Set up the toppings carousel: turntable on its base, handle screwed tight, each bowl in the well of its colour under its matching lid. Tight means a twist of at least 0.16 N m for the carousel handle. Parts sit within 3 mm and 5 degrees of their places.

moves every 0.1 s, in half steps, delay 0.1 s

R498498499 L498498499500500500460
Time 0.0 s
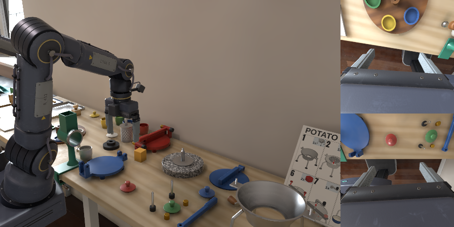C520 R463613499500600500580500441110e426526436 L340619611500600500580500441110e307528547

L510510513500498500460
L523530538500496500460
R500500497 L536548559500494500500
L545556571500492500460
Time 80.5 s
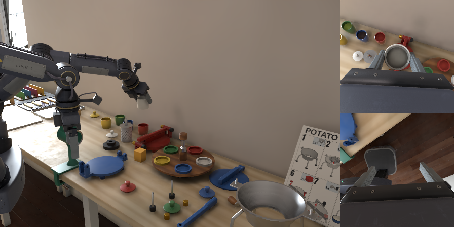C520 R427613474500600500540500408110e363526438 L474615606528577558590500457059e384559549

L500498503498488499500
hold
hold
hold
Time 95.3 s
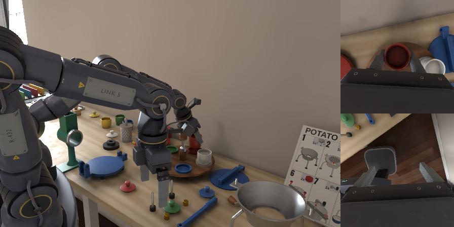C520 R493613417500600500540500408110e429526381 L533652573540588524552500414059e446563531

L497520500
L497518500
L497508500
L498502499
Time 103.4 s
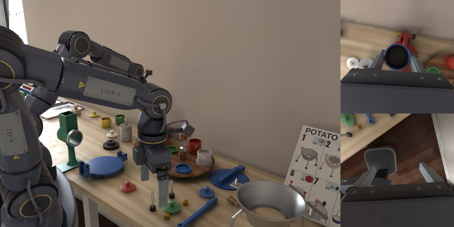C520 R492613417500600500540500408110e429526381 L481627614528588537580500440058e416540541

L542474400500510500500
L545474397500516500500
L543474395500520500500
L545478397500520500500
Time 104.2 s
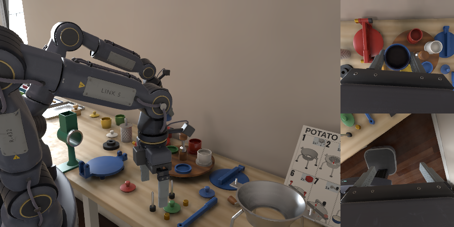C520 R493613417500600500540500408110e429526381 L502617567536588530563500422058e416531520

L545490397498524499500
L545506397498524499500
L542522400500524500500
L534552419500522500500
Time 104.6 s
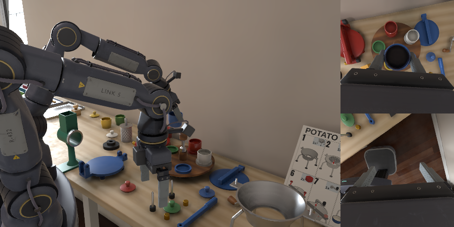C520 R493613417500600500540500408110e429526381 L512617545541588522548500412058e420532515

L526578435500522500500
L515596460498520499500
L506600477498518499500
L501584490500514500500
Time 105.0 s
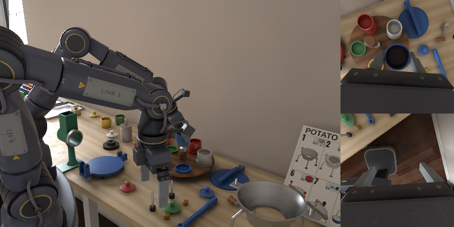C520 R493613417500600500540500408110e429526381 L518634533544588516534500406058e429538514

L500566494500512500500
L498532499
hold
hold
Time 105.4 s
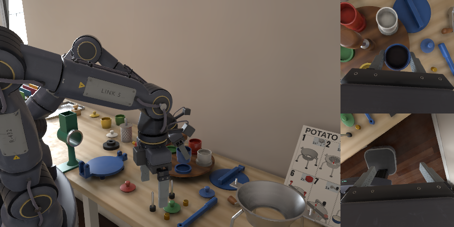C520 R493613417500600500540500408110e429526381 L518646531545588513527500404058e434542516

L497498500
hold
hold
L497498503
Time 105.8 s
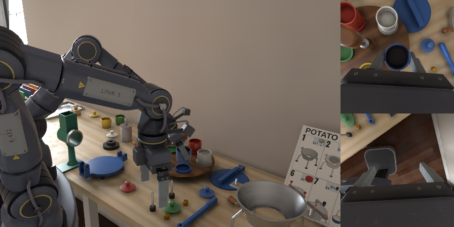C520 R493613417500600500540500408110e429526381 L518646531545588513528500404058e434542516

L496498505
hold
hold
hold
L498520499
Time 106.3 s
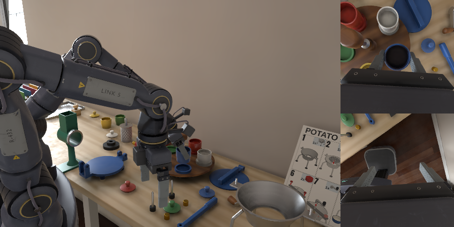C520 R493613417500600500540500408110e429526381 L518646532545588513528500404058e434542516

L497540497
L497542500
L497528500
L497520500
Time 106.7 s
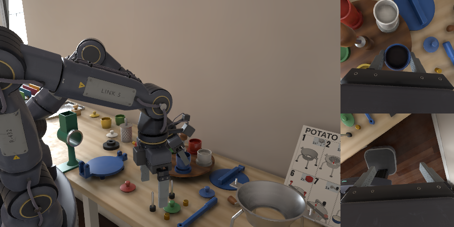C520 R493613417500600500540500408110e429526381 L518653532545588513528500404058e438546516

L496516499
L497508500
hold
hold
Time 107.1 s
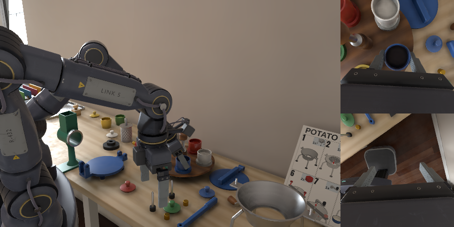C520 R492613417500600500540500408110e429526381 L518656532545588513528500404058e439547516

L497504500500500500522
hold
hold
hold
L500500500
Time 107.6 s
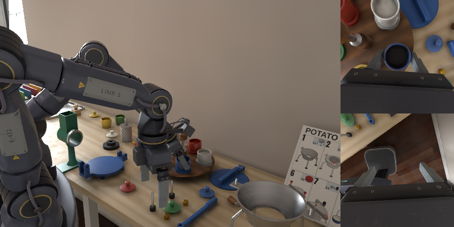C520 R493613417500600500540500408110e429526381 L518657532545588513528500404080e439547516

hold
hold
hold
L497468500
L493440502
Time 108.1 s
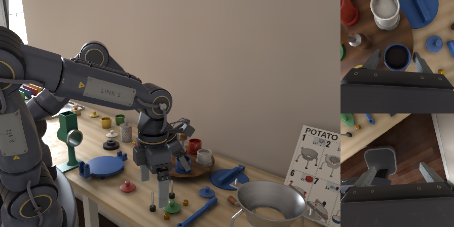C520 R493613417500600500540500408110e429526381 L518656532545589513528500404080e439547516

L465432507
L436442520500498500466
L420456542
L420472561500498500500
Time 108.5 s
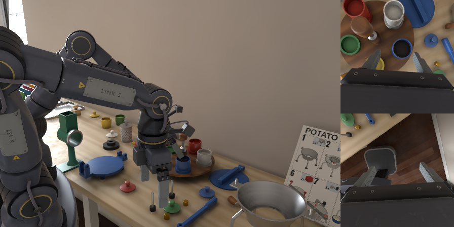C520 R492613417500600500540500408110e429526381 L507642536545588513528500404080e425536519

L421482575
L425486580500496500500
L426488582
L429488581
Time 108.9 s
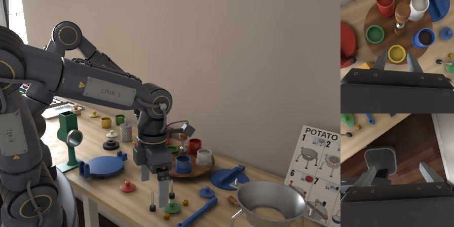C520 R493613417500600500540500408110e429526381 L491639553545588514530499405046e411532530

L429490581500498500500
L426490584500496500500
L429492581
L429492581502496501500
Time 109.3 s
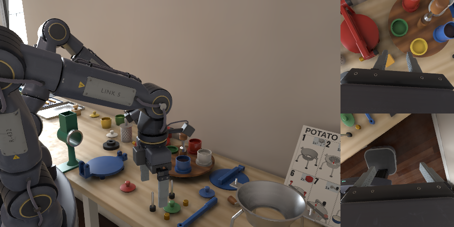C520 R492613417500600500540500408110e429526381 L476637571545588515532499405046e397532540

L431492583
L430492580500498500500
L428492583500496500500
L428492583
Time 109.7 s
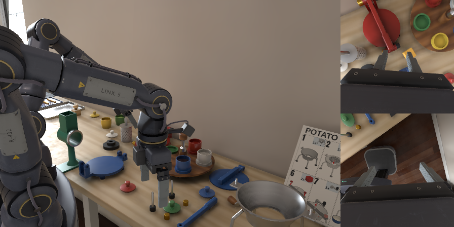C520 R492613417500600500540500408110e429526381 L460636589544588516534500406046e386533545

L430492580500498500500
L429492581500496500500
L431494583
L431496583500498500500
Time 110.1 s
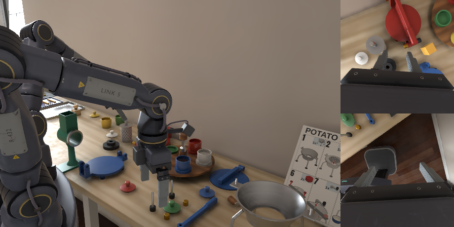C520 R492613417500600500540500408110e429526381 L446634607544588517536500407046e380535549

L431498583500498500500
L429502584500496500500
L436516582
L446530580502496501500
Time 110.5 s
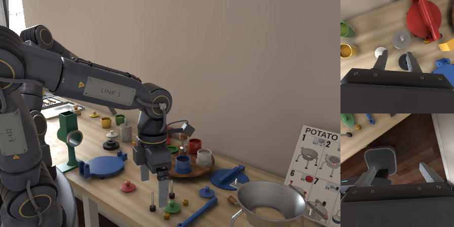C520 R492613417500600500540500408110e429526381 L431636625544588517538499407046e377541556

L466556565
L487576549
L504574527501498498500
L511554509
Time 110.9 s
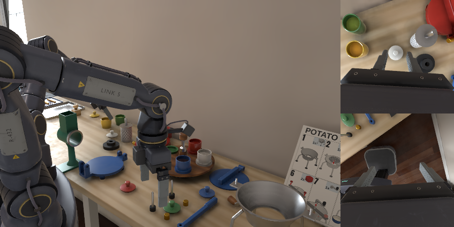C520 R492613417500600500540500408110e429526381 L427648636543589518539499408046e378549565

L507528501
hold
hold
hold
hold
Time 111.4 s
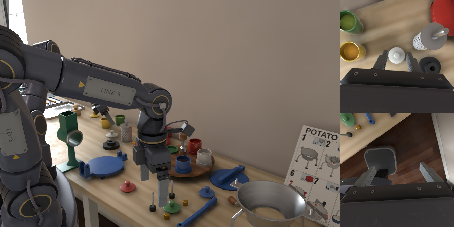C520 R492613417500600500540500408110e429526381 L429654637543588519540500408046e379554569

hold
L501496496
hold
hold
L497498497
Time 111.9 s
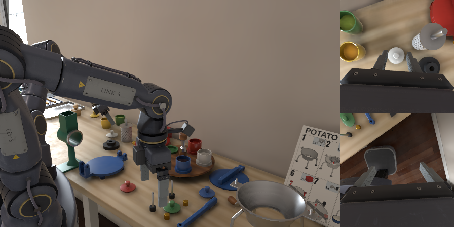C520 R492613417500600500540500408110e429526381 L429654636543588518540500408046e379554568

hold
L498502499
L498520499
L497542497
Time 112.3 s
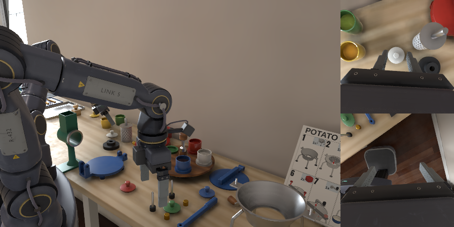C520 R492613417500600500540500408110e429526381 L429654636543588519540500408046e379554569

L497552497
L500548497500500500466
L501536498
L500528497
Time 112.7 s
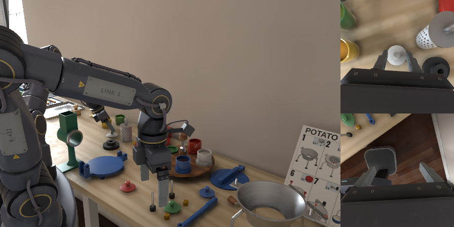C520 R492613417500600500540500408110e429526381 L429666636543588518540499408046e379561573

L497514497
hold
hold
hold
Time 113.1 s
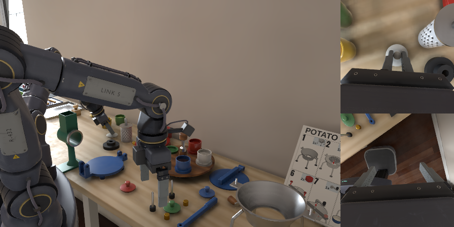C520 R492613417500600500540500408110e429526381 L428668636543588518540500408019e379562574

hold
L500496500500500500492
hold
L500498497
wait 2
